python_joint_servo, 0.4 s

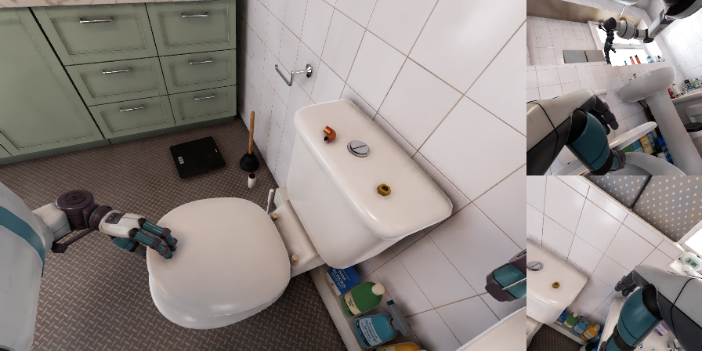R joints 146 28 -82 124 -103 98 -86, 598 54 578, 0 0 -100, 100 0 0, 119, tips 21 -14 152, 30 130 154, 6 130 155. L joints -20 7 42 113 132 -74 -96, 214 386 99, 53 -57 -63, -61 26 -75, 43, tips 22 -26 153, 30 -89 155, 6 -89 155. Torso joints 273. Camera 325 83 749, 30 55 -78, 92 -38 8
right.servo_j([2.556, 0.493, -1.430, 2.163, -1.791, 1.712, -1.505])
right.gripper.move(0.119)
right.move_thumb(0.021, -0.014, 0.152)
right.move_index(0.030, 0.130, 0.154)
right.move_middle(0.006, 0.130, 0.155)
left.servo_j([-0.350, 0.129, 0.729, 1.964, 2.310, -1.287, -1.684])
left.gripper.move(0.043)
left.move_thumb(0.022, -0.026, 0.153)
left.move_index(0.030, -0.089, 0.155)
left.move_middle(0.006, -0.089, 0.155)
torso.move(0.273)

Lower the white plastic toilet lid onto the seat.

left.servo_j([-0.222, 0.084, 0.703, 1.690, 2.342, -1.506, -1.965])
left.gripper.move(0.041)
left.move_thumb(0.022, -0.028, 0.153)
left.move_index(0.030, -0.090, 0.155)
left.move_middle(0.006, -0.090, 0.154)
